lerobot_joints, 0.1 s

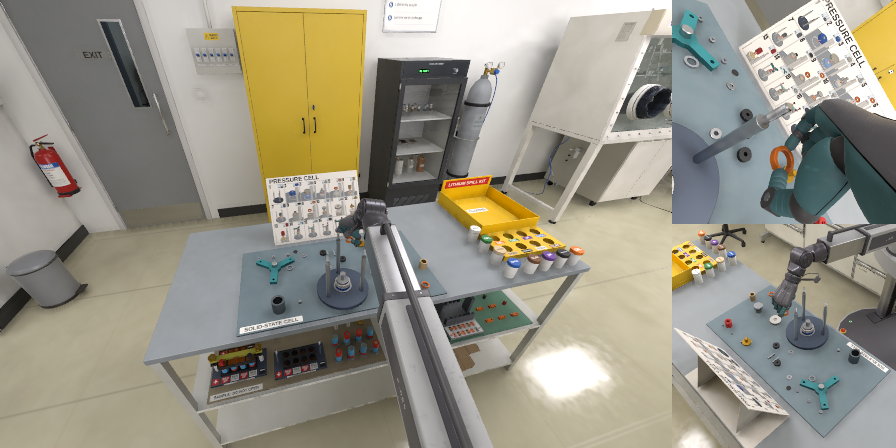R joints -9 99 179 12 -60 -34, 797 164 162, 13 -12 -98, 79 61 3, 8, tips 18 27 104, 18 68 105, 7 34 77, -8 30 70, -17 31 62. Torso joints 609. Base. Camera 43 176 757, 82 4 -57, 5 -100 0
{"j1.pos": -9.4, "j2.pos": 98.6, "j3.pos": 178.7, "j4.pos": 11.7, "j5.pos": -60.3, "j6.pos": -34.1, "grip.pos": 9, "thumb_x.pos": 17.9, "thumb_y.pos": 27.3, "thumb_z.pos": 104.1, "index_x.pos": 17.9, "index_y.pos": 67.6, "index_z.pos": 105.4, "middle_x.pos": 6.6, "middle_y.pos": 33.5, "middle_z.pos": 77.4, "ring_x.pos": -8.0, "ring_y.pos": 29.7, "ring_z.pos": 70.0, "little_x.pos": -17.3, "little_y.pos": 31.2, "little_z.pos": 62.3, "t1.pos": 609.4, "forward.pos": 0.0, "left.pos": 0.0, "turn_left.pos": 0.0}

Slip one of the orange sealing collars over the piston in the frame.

{"j1.pos": -11.8, "j2.pos": 102.5, "j3.pos": 154.7, "j4.pos": 4.6, "j5.pos": -63.0, "j6.pos": -22.8, "grip.pos": 0, "thumb_x.pos": 17.9, "thumb_y.pos": 30.8, "thumb_z.pos": 102.6, "index_x.pos": 18.1, "index_y.pos": 63.5, "index_z.pos": 103.8, "middle_x.pos": 6.6, "middle_y.pos": 33.5, "middle_z.pos": 76.3, "ring_x.pos": -8.0, "ring_y.pos": 29.7, "ring_z.pos": 66.4, "little_x.pos": -16.3, "little_y.pos": 31.2, "little_z.pos": 61.8, "t1.pos": 609.4, "forward.pos": 0.0, "left.pos": 0.0, "turn_left.pos": 0.0}
